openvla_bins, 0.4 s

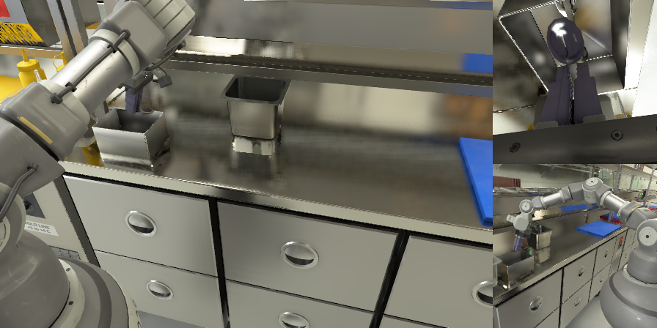R -306 -157 1025, -30 69 66, -33 58 -75, 8. Camera 609, -3 -80 -60

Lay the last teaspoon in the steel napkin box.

123 132 132 127 125 124 0
